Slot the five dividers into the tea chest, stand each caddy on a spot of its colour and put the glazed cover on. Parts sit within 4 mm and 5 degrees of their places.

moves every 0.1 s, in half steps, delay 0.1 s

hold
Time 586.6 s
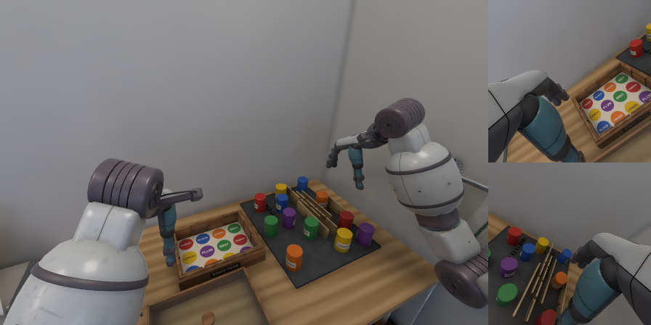C529 R583600414500600500470500595119t521486652i530630654m506630655e642635343 L452602350500600501530501405119t522514652i530370654m506370654e439617236

hold
Li501500500m501500500
Li503500500m502500500
Li503500500m503500500
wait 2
Li501500500
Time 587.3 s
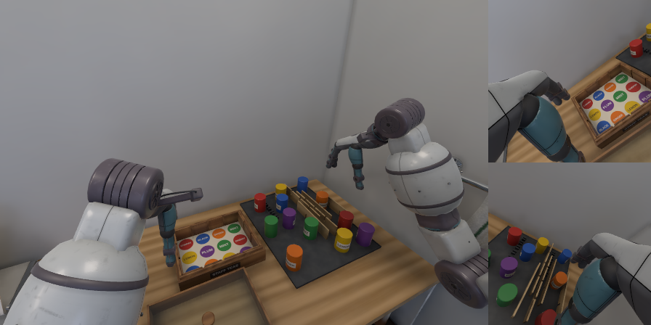C529 R583600414500600500470500595119t521486652i530630654m506630655e642635343 L452602350500600501530501405119t522514652i534371654m509370654e439617236

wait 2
Le488484490
Le471458475
Le460436463
Le459428460
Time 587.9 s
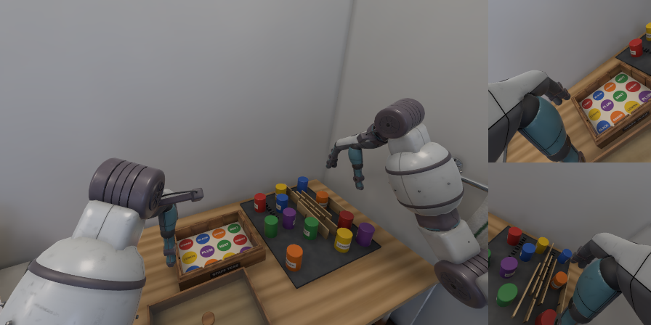C529 R583601414500600500470500595119t521486652i530630654m506630655e642635343 L452603350499600500530500405119t522514652i534371654m509370654e437614234

Le462428462
Le466428464
Le468428468
Le472430470
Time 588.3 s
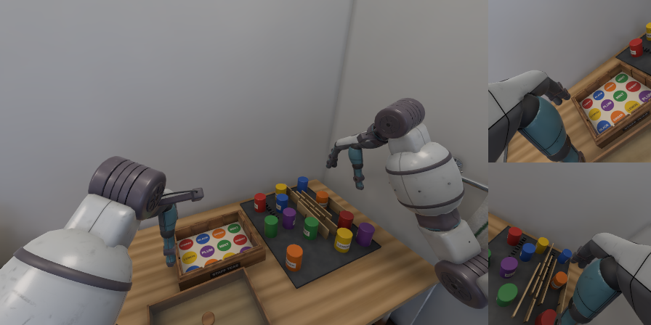C529 R583600414500600500470500595119t521486652i530630654m506630655e642635343 L452602350499600500530500405119t522514652i534371654m509370654e429600227

L498500499e477434473
Le480436476
Le484440480
Le486444484
